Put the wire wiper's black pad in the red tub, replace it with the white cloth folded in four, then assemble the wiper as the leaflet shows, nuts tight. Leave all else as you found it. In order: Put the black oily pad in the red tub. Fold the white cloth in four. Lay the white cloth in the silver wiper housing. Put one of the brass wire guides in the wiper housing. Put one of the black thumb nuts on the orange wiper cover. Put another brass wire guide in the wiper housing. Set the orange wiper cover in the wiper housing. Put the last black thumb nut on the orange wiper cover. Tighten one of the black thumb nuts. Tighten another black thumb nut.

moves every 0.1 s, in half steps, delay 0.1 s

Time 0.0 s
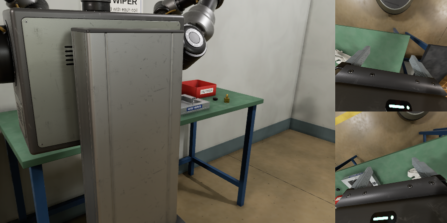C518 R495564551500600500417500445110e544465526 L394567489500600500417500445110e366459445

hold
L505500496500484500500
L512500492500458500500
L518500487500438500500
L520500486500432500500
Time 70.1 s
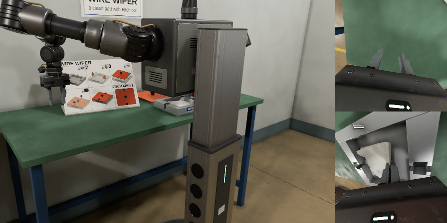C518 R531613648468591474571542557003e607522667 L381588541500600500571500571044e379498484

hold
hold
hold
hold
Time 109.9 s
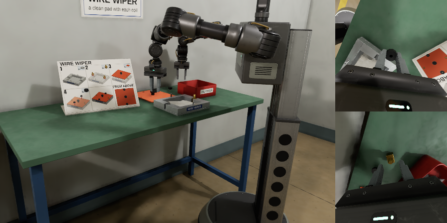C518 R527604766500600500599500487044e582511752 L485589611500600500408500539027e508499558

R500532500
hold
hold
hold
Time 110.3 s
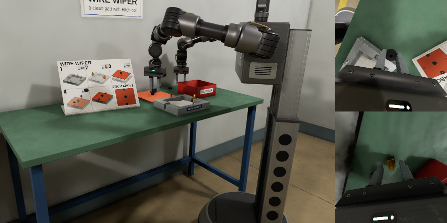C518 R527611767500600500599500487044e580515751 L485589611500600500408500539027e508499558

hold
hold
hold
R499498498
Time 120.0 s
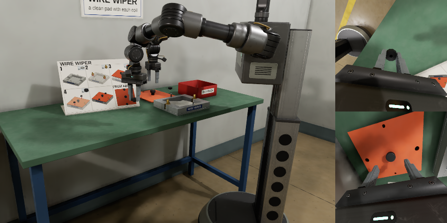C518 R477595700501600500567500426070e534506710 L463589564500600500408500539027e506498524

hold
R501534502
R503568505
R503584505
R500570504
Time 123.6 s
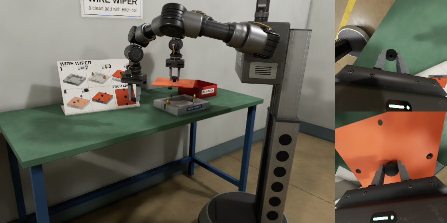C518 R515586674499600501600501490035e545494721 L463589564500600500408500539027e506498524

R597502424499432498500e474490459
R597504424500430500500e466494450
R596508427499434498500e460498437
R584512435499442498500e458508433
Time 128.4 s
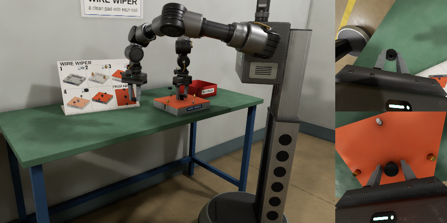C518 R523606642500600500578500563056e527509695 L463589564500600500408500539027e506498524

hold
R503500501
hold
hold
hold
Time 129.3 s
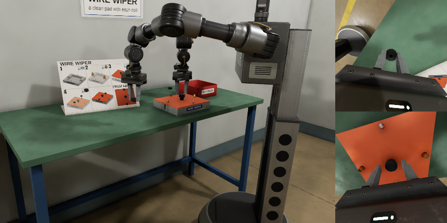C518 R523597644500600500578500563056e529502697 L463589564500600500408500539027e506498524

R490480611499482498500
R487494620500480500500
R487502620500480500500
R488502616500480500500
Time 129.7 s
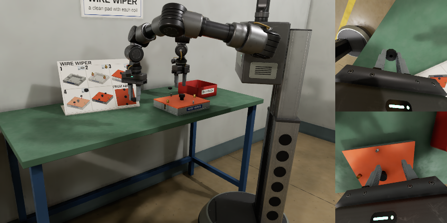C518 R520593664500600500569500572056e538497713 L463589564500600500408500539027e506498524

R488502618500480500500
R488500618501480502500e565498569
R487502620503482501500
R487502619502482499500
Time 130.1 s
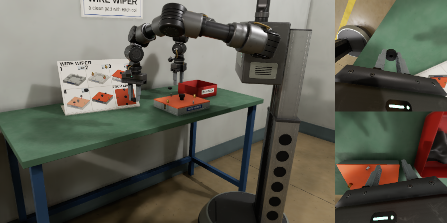C518 R518593686500600500559500581056e550498729 L463589564500600500408500539027e506498524

R488502618500480500500
R489500620500480500500
R489500620501480502500
R489502620502480499500e539498526
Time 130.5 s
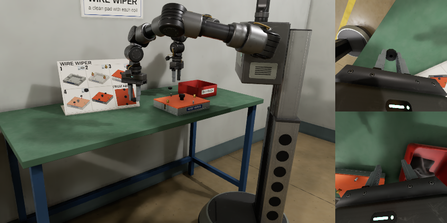C518 R516593709500600499549500587056e562499739 L463589564500600500408500539027e506498524

R487502619502480499500
R487502619502480499500
R486500617501480502500
R488502618501480502500e515520513
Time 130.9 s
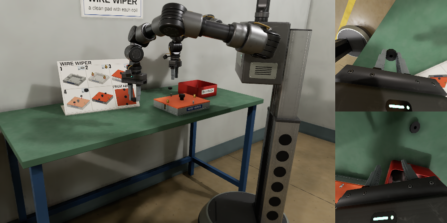C518 R513594732501600500537500593056e567500743 L463589564500600500408500539027e506498524

R488504618501480502500
R490510612500482500500
R491520586502486499500
R493530552503492501500e485530496
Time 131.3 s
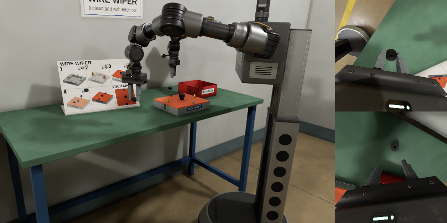C518 R511595754500600499525501597056e568503744 L463588564500600500408500539027e506498524

R495536522503496501500e491534500
R500536509
R501524502
hold
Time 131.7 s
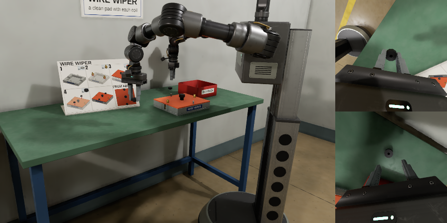C518 R511602759500600500522500597056e566509743 L463589564500600500408500539027e506498524

R499500498
hold
hold
R485540496500510500500e480534490
R472578493500518500500e461562478
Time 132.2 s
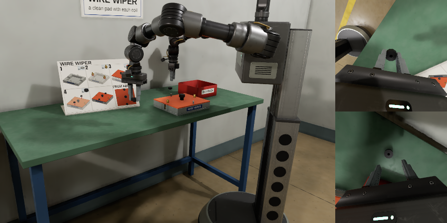C518 R511602759500600500523500597056e566510743 L463589564500600500408500539027e506498524

R475594494
R484576499500506500500
R496542500
R502516499
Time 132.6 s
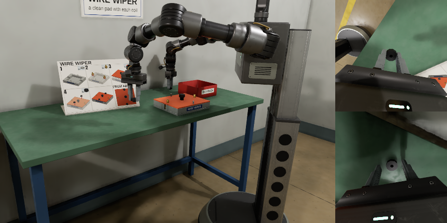C518 R506618758501600500530500595056e559520739 L463589564500600500408500539027e506498524

hold
hold
hold
R500500500500500500460
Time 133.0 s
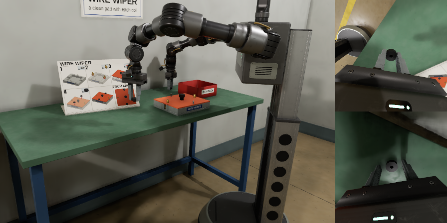C518 R507619758500600500530500595056e559522739 L463588564500600500408500539027e506498524

R500500500500500500460
R502500499500500500460
R502500499500500500462
hold
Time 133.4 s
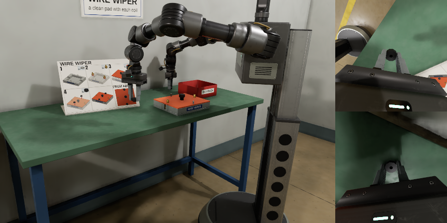C518 R507619758500600500530500595028e559522739 L463588564500600500408500539027e506498524

hold
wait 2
R500456500 L527498520500488500500
R499410498 L552496542500478500500
R498378496 L570494556500470500500
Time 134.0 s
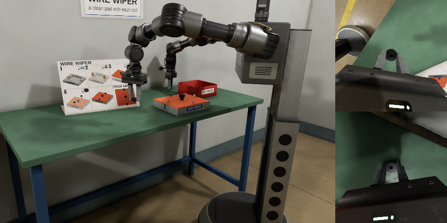C518 R507617758500600500530500595028e559521739 L464589565500600500407500537027e506498524

R504380489500498500500 L574492554500470500500
R502398471500482500500 L572494555500470500500
R500422447499462498500 L570496556500470500500e500486524
R498452424499438498500 L571496558501468497500e502478532
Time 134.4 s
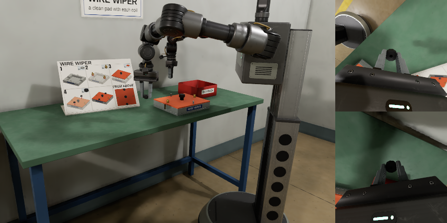C518 R507595755499600500527500596028e564508742 L478587575499600500402499518027e506498525

R499474408499424498500 L570494556501468497500e503480534
R500486396500416500500 L573496557499468498500
R501490394500416500500 L570494556500470500500
R500492390500416500500e483476483 L573494557500470500500e503484545
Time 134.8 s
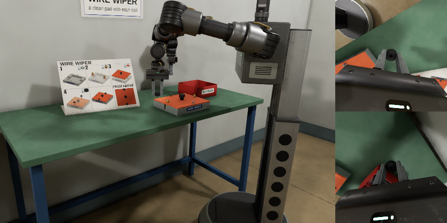C518 R506589739500600501482499598028e565502741 L491587586500600500400500498027e506495531

R501494392499416498500 L572494555500470500500e506478552
R500492390497416499500 L570494556500468500500e506482552
R501494392497414499500 L573496557502468499500
R499492393498416501500 L570494556502470499500
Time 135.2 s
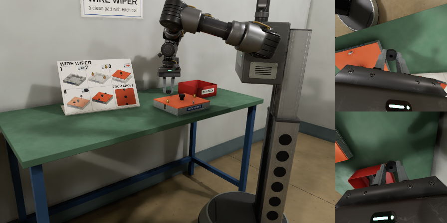C518 R507587719500600501432499574028e561497738 L504586597500600500403500478027e507492541

R499492393500416500500 L570496556500470500500
R501492392500416500500 L570494556499470498500
R501492392499416498500 L572496555499470498500e515496566
R501492394499416498500 L572494555500470500500e523480569
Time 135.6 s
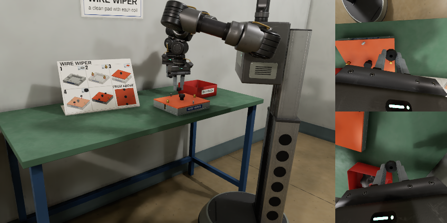C518 R506586698500600501403499526028e553494730 L518585608500600500409500458027e508493552

R499492393500418500500 L570496556500468500500e526478571
R501492392500416500500 L570498556502468499500e526492571
R501494394500418500500 L566504553502468499500e524504566
R500500405499424498500 L547512535500478500500e516512548
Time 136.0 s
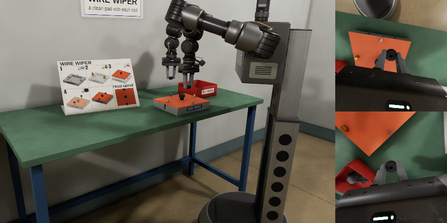C518 R506584678500600501404500471028e544491719 L531584619500600500420500440027e513490566

R499508421499436498500 L524516520
R499518450499460498500 L507518506
R499524474498484501500 L503520501
R501528493 L501522502
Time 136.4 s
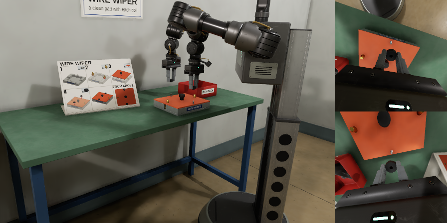C518 R506586662500600501425501434028e537490708 L537587623500600500426500433027e515493573

R503526501 L501520502
R501518502 L500514500
hold
hold
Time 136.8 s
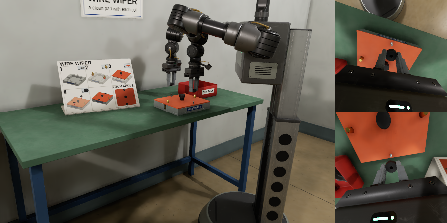C518 R507590662500600500426500433028e536493708 L538590624500600499426500433027e514496574

R502500499
hold
R504518498 L504518498
R506548493e487530491 L506548495
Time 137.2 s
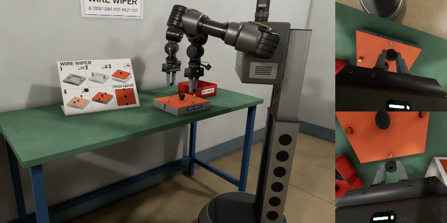C518 R507591661500600500426500433028e536493708 L538590623500600500426500433027e514496573

R507564490e483538488 L507564492
R504552494 L504550494
R503534497 L501532497
R503524501 L502524499
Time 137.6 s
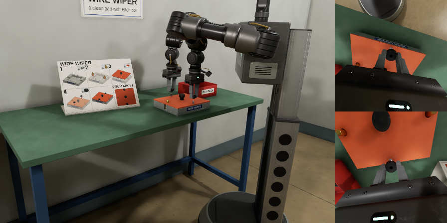C518 R507600660500600500426500433028e534499706 L538600622500600500426500433027e513503575

R503516501 L502518499
R500508500
hold
hold
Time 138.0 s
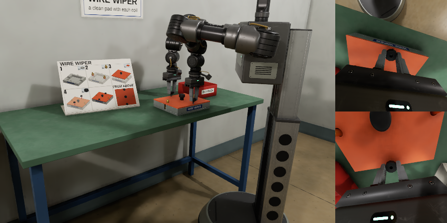C518 R508603661500600500425500433028e533502706 L539603622500600500426500433027e513506575

hold
hold
hold
R500506500 L500506500
R499512498 L500512500
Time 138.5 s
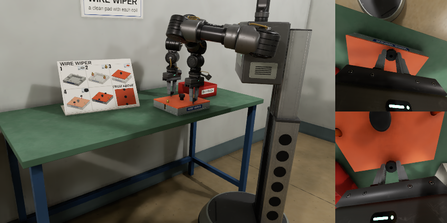C518 R508604660500600500426500433028e533502706 L539603622500600500426500433027e513506575

R500516500500502500500 L502516499500504500500
R500512500500512500500 L500512500500514500500
R500506500500550500500 L501506497500550500500
R499504498500592500500 L501504497500592500500e505482506
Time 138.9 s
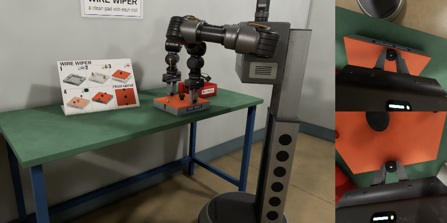C518 R508606661500600500422500437028e533503706 L539606623500600500422500437027e513508575

R499504498500620500500 L501504497500620500500
R499504498500626500500 L501504497500626500500
R500504500500628500500 L501504497500626500500e513474514
R500504500500628500500e502520510 L501504497500628500500
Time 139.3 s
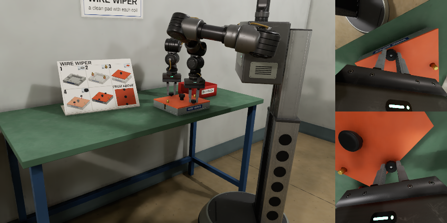C518 R508606660500600500400500507028e533507707 L538606623500600500400500507027e514504576

R500504500500630500500 L501504497500630500500
R500504500500628500500 L501504497500628500500e501500502
R500504500500626500500 L501504497500628500500
R502504499500626500500e502518510 L501504497500628500500
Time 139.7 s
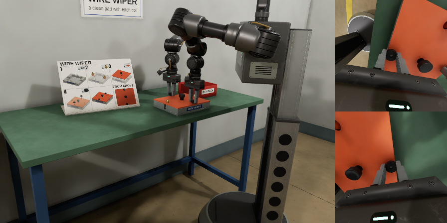C518 R507606661500600500438500579028e533511709 L538606623500600500438500578027e516499578

R502504499500628500500e501500502 L501504497500628500500e501504502
R502504499500628500500e499496498 L501504497500628500500
R502504499500628500500 L501504497500628500500e497512497
R502504499500628500500e503510505 L501504497500628500500e498508501
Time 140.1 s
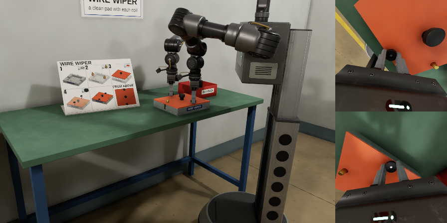C518 R507606661500600500516500599028e533511709 L538606623500600500516500599027e516499578

R502504499500628500500e499500498 L501504497500628500500
R504504498500628500500 L501504497500628500500e501502502
R504504498500628500500 L501504497500628500500e501502502
R504504498500620500500e499496498 L501504497500620500500
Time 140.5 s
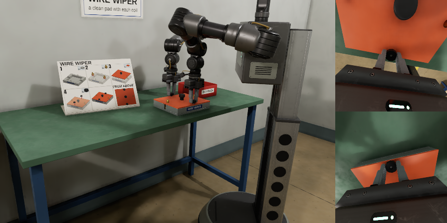C518 R507606661500600500584500554028e533512709 L538606623500600500584500554027e516499579

R504504498498582501500 L501504497500582500500
L501504497500538500500
R504504498500508500500
L501504497500502500500
